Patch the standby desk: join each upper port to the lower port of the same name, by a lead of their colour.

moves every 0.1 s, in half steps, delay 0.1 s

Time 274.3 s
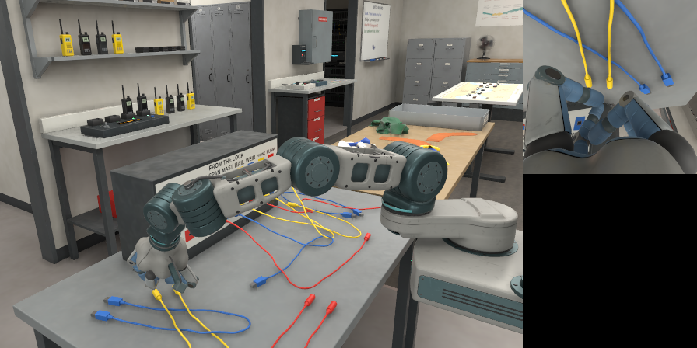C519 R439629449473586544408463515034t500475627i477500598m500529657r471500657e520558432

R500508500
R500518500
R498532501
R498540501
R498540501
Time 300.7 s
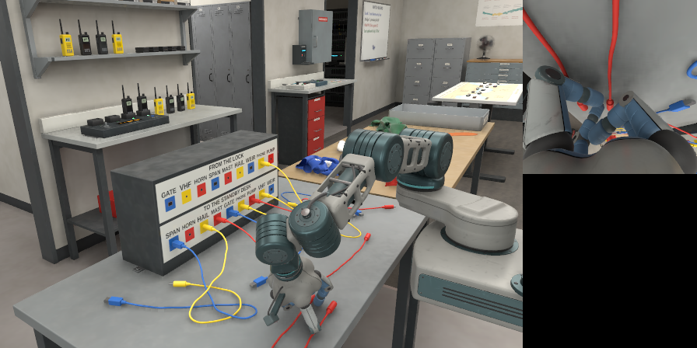C519 R522642440526586544471464589034t500475627i477500598m500528657r472500658e555557444

Rm500482494r518500494
Rm500479489r522500489
Rm500479488r521500488
Rm500479488r521500488
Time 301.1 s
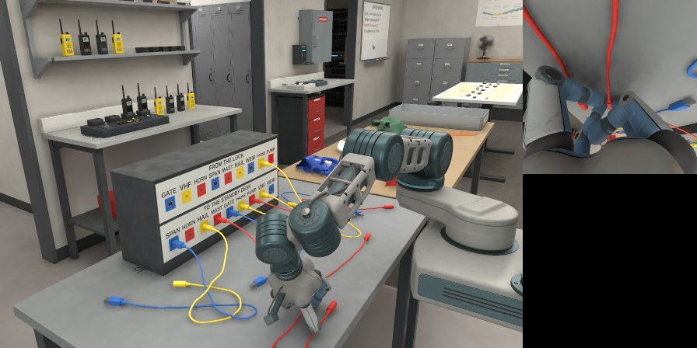C519 R522641440527586544471464589023t500475627i477500598m500517655r481500657e555557444

Rm500479487
hold
hold
R500486500
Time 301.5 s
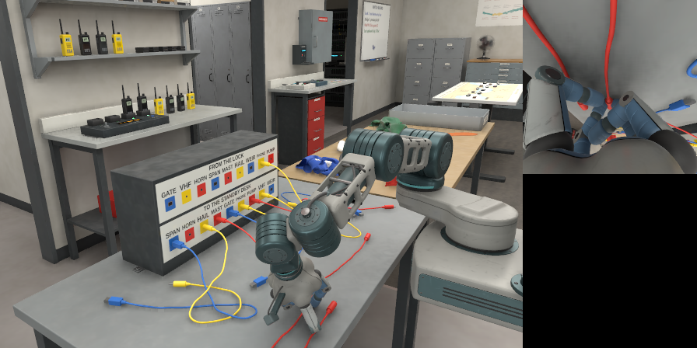C519 R522641440527586544471464589022t500475627i477500598m500516655r481500656e555557444

R500462500
R500424500
R497398502499498498500
R484404512502486499500
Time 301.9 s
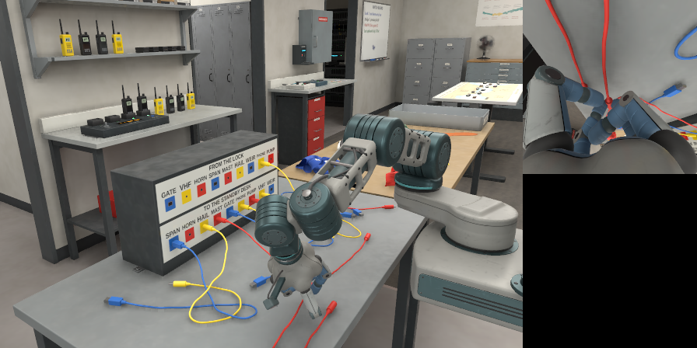C519 R522630440526586543471464589021t500475627i477500598m500516655r481500656e555549444

R468428524502472499500
R457452533502460499500
R451468542502454499500
R447478544503452501500
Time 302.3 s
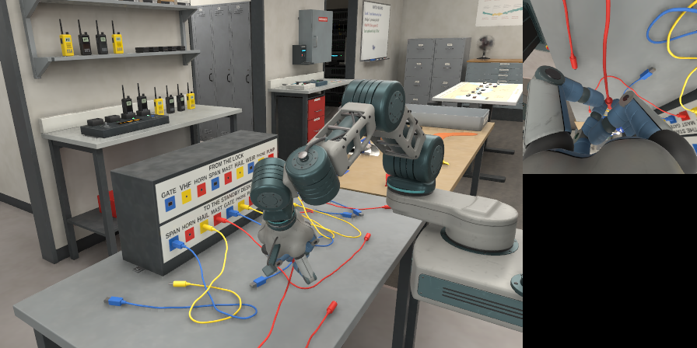C519 R514616446516586548452465580021t500475627i477500598m500516655r481500656e553532445

R447482544503450501500
R447484544500450500500
R447484547500450500500
R447484547501452502500
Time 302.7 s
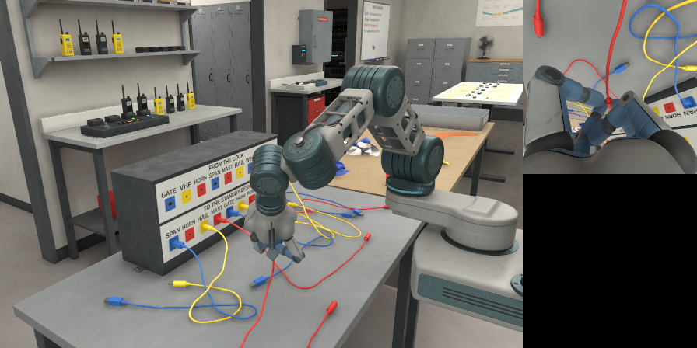C519 R502612456498586551426465558021t500475627i477500599m500516655r481500656e554526449

R447486547501452502500
R448488548500452500500
R447486551500452500500
R444486551499452503500
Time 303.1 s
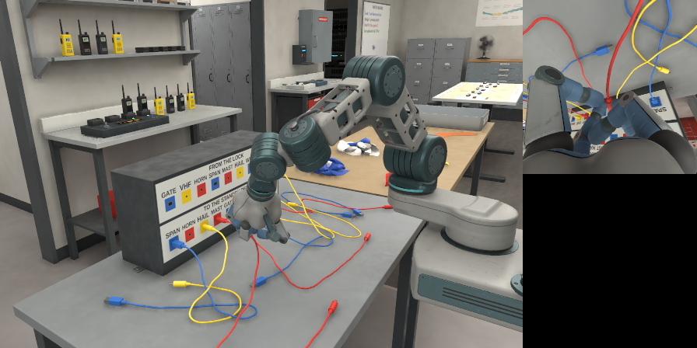C519 R490609466481586547411465528021t500475627i477500599m500516655r481500656e556522458

R442488552499452503500
R442490554500454500500e510496555
R442492554500456500500e505504553
R442494552498460501500
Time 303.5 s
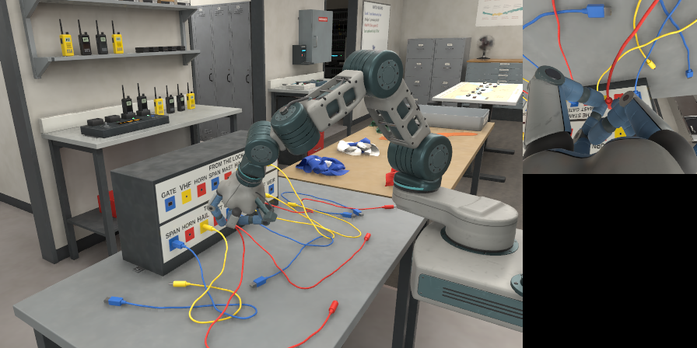C519 R477607477466586538407465495021t500475627i477500599m500516655r481500656e558520469

R448496546498468501500
R459500532498478501500
R473502521498488501500
R487502510
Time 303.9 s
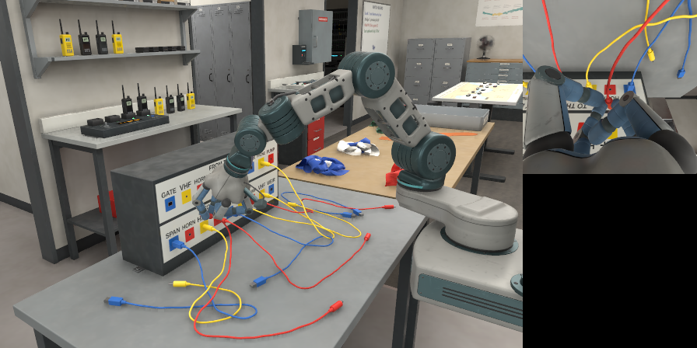C519 R467607485458586529410464476021t500475627i477500598m500516655r481500656e557521477

hold
hold
hold
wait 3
R498510501500502500500
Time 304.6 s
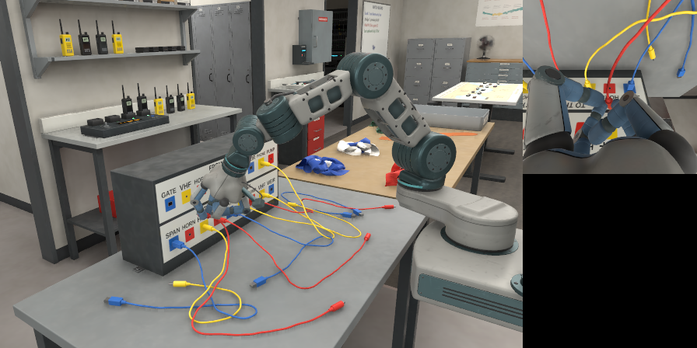C519 R466607486458586529410464476021t500475627i477500598m500516655r481500656e556521478

R497524502500506500500
R494546501500510500500
R490562504500512500500
R490562506500512500500
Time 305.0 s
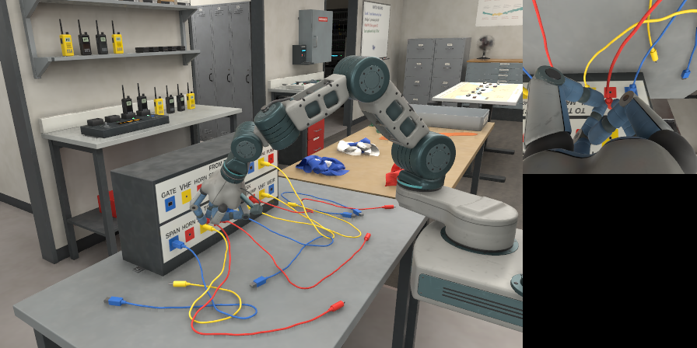C519 R465612486459586530409464479021t500475627i477500598m500516654r481500656e553523477

R490552506500510500500
R486534508500506500500
R481518514500504500500
R481506514
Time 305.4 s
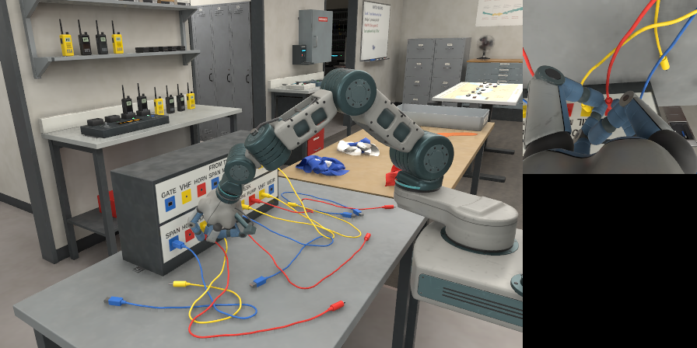C519 R463623488462586533408464486021t500475627i477500599m500516654r481500656e546530475

R481500511
R485498509
R489500509
R494500506
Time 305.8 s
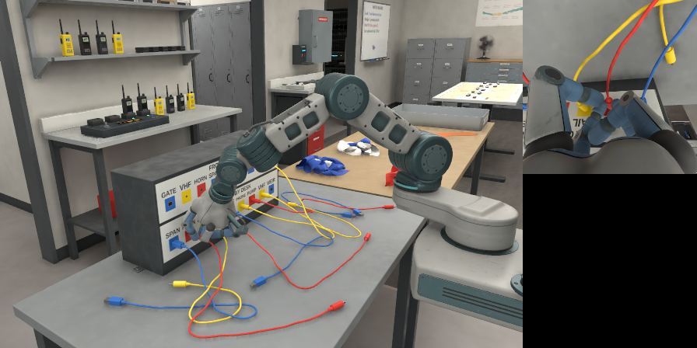C519 R458624491462586534407465487021t500475627i477500598m500516654r481500656e543532476

hold
hold
R497500502
R496500505
R493500507
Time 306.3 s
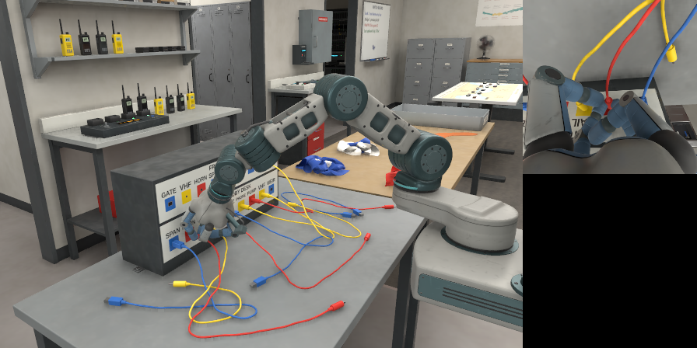C519 R458624491462586534407465487021t500475627i477500598m500515654r481500656e543532476

R492500510
hold
hold
R494500509
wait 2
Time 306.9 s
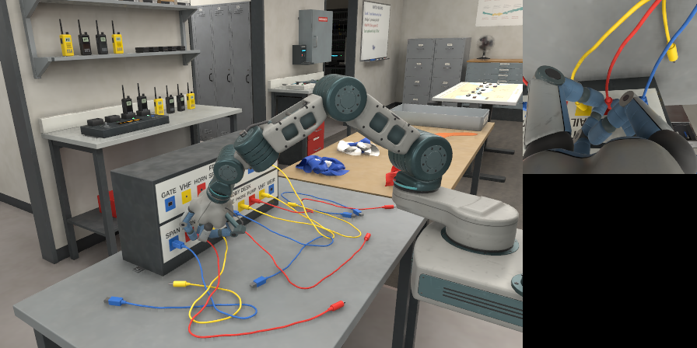C519 R457624491462586533407465487021t500475627i477500598m500515654r481500656e542533476

R495502508
hold
hold
hold
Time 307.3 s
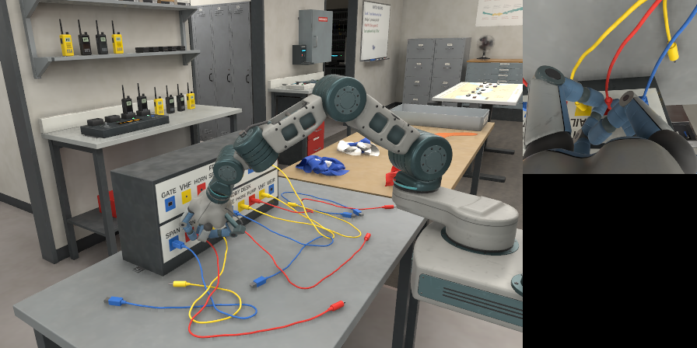C519 R457624492462586533407465487021t500475627i477500598m500515654r481500656e542533476

R492500510
R491500512
R491500512
hold
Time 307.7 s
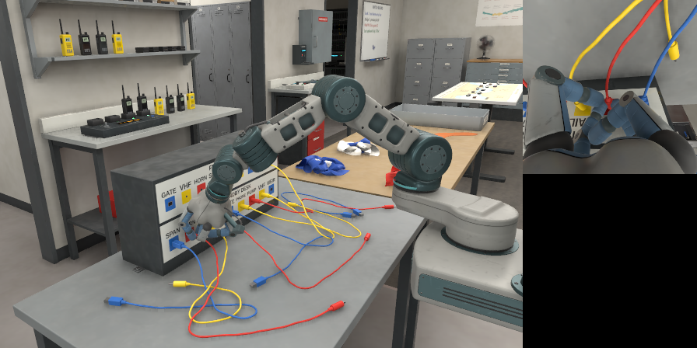C519 R457624492462586533407465486021t500475627i477500599m500515654r481500656e542533476

hold
R497500507
R501500502
R504500500
R507500496
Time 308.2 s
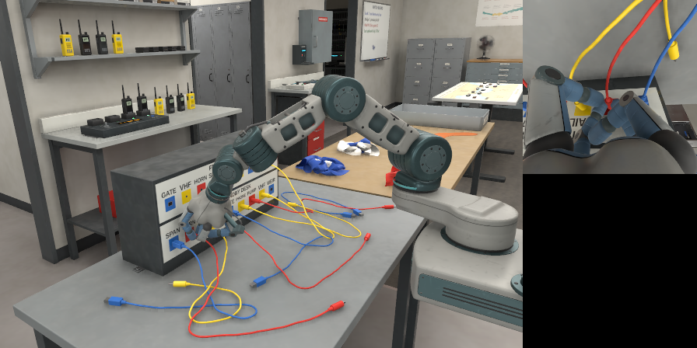C519 R457624492462586533408464487021t500475627i477500598m500515654r481500656e542533476

hold
R505500497500500500500
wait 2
Rm500510499r489500499
Rr490500499
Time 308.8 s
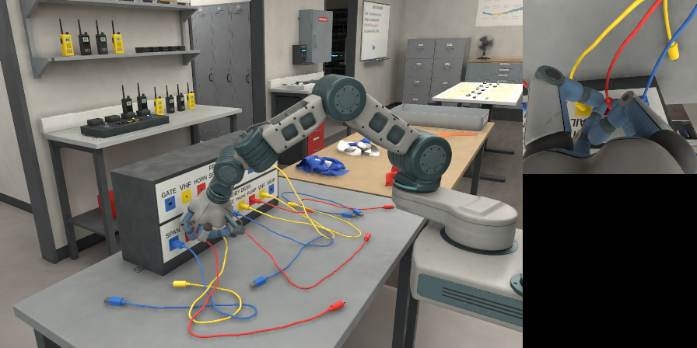C519 R457624492462586534408464487021t500475627i477500598m500516654r481500656e542532476

Rr490500498
Rm500510499r491500500
Rm500508502r498500501
Rm500504503r501500502
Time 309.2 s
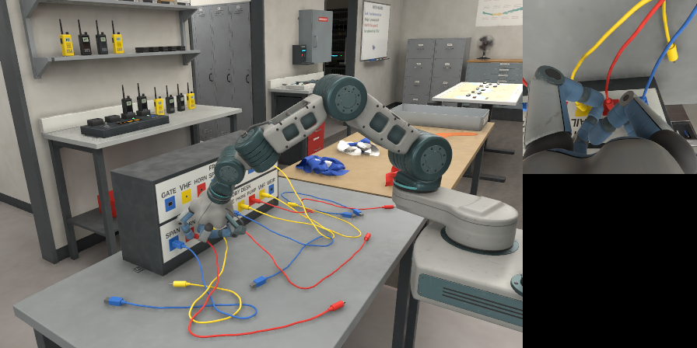C519 R457624491462586534408464487032t500475627i477500599m500527653r469500655e543532476

Rm500501504r503500502
Rm500499503
hold
Rm500499501
hold
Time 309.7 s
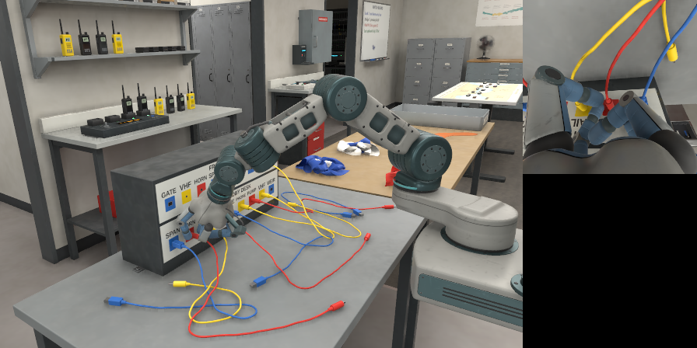C519 R457624491462586534408464487035t500475627i477500598m500529657r472500657e543532476

hold
R511490495500498500500
R523478488500492500500
R543472478499476498500
R559474471498460497500
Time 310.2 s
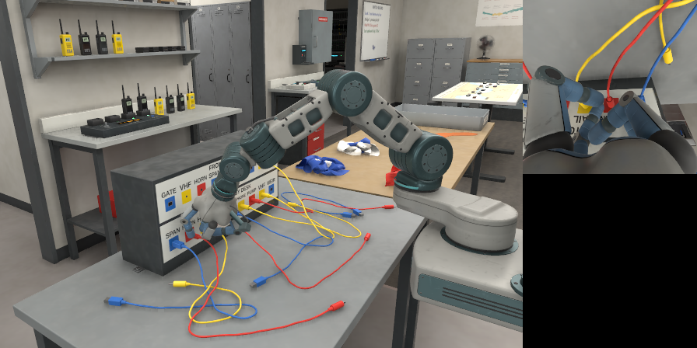C519 R461621489460586532408464482034t500475627i477500599m500529658r472500657e545530476

R567484471498450497500
R563492473498446497500
R559498473497446495500
R557502474499446494500e556482534
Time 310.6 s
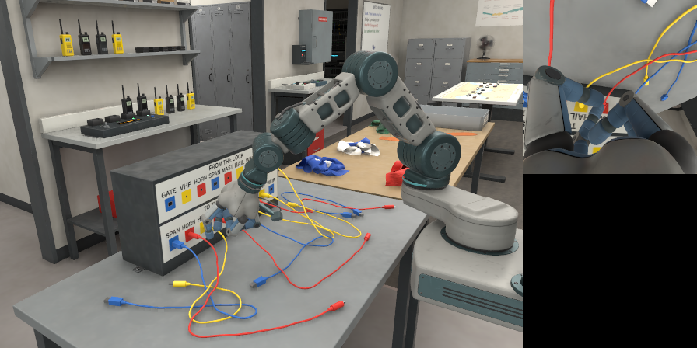C519 R474618483453587515420466450034t500475627i477500599m500529658r472500657e560520482

R556506477500444496500
R553508479500444496500
R550508479499444494500
R549510477499444494500
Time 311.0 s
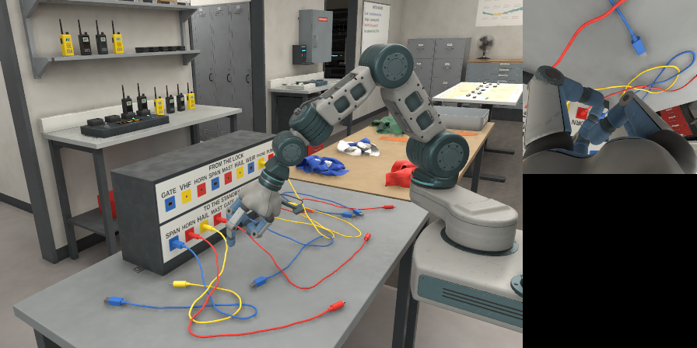C519 R486620477454589496446468422034t500475627i477500599m500529658r472500657e571517489

R549512477500446496500
R547516478500446496500
R541522479500452496500
R534524484501460497500
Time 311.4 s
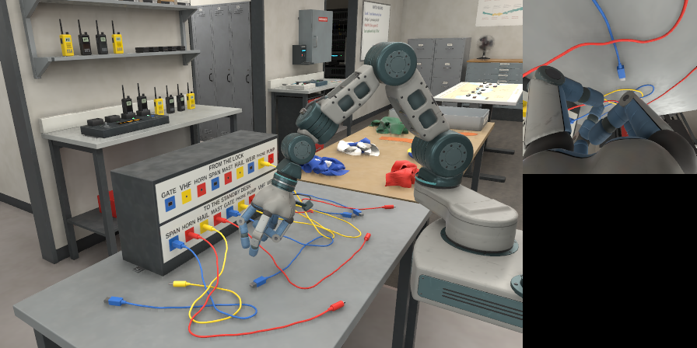C519 R497623472462590479480470407034t500475627i477500598m500529658r472500657e574516493

R522526489501472497500
R511522495499486498500
R503514498
R502504499500498500500
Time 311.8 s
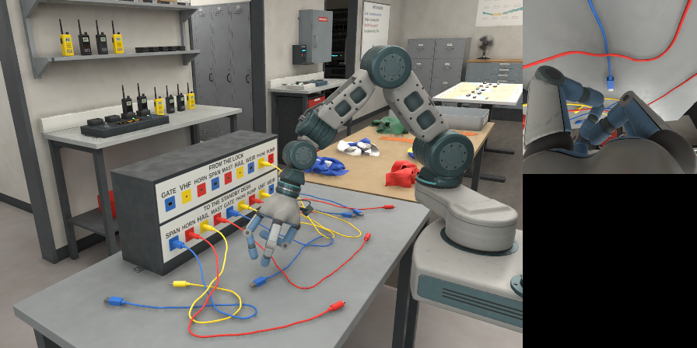C519 R501628469468591473496470405034t500475627i477500599m500529658r472500657e573518495

hold
R500500500
hold
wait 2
R500508500
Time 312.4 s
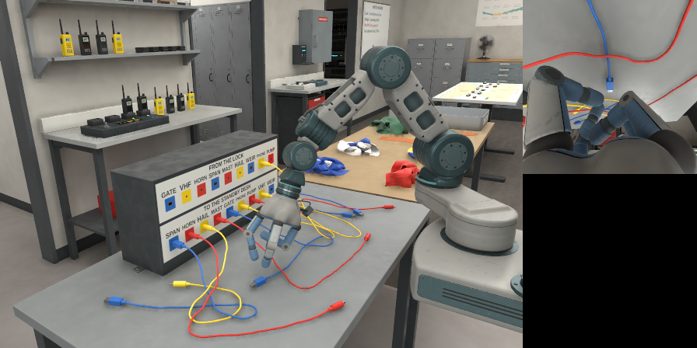C519 R501628469468591473496470405034t500475627i477500598m500529658r472500657e572518495

R498518501
R498532501500498500500
R497540499
R497540499500498500500
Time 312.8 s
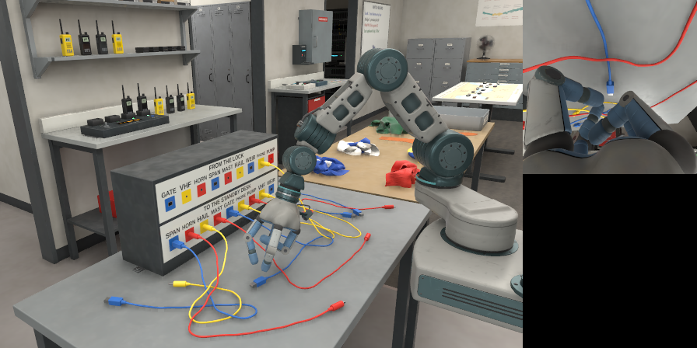C519 R501632469468591473497470405034t500475627i477500599m500529658r472500657e570520495

R500534500
R500526500
R500518500
R500510500
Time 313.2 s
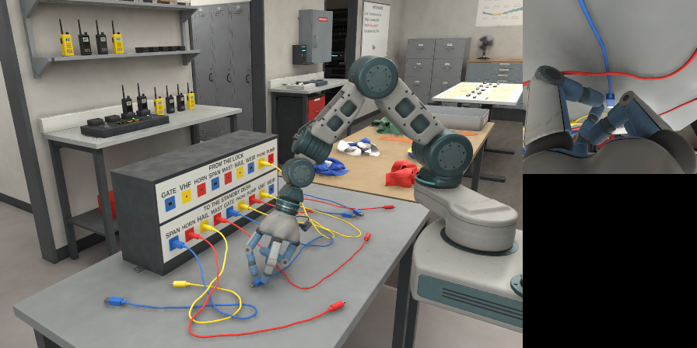C519 R501639469468591472498470405034t500475627i477500599m500529658r472500657e565524495

R500506500
hold
hold
hold
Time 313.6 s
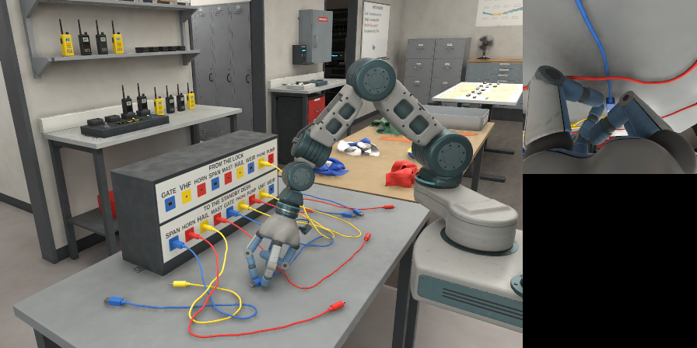C519 R500641469468591472498470405034t500475627i477500598m500529658r472500657e564525495

Rm500489500r510500501
Rm500483495r516500496
Rm500482494r517500495
Rm500480490r521500490
Rm500478488r522500488
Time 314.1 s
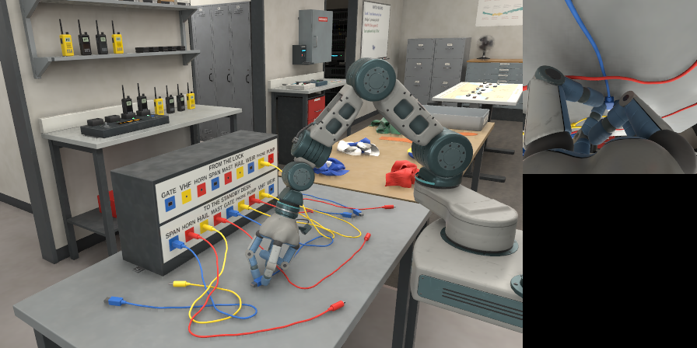C519 R500641469468591472498470405027t500475627i477500598m500521657r479500657e564525495

Rr521500489
hold
Rm500479489
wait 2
R500484500
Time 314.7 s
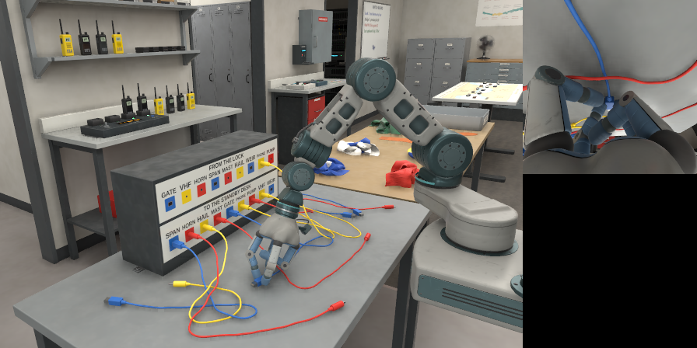C519 R500641469468591472498470405026t500475627i477500598m500520657r480500657e564525495

R500462500
R502426499
R500398500
R493392500500508500500
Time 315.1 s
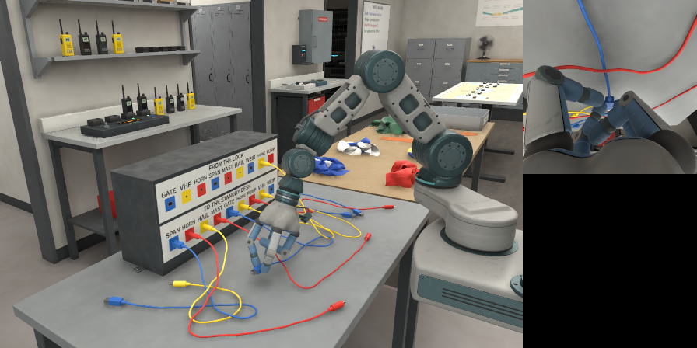C519 R500629469468591472498470405026t500475627i477500599m500520657r480500657e569520495

R483400499500518500500
R471416499500532500500
R461430501500542500500
R457438498500546500500
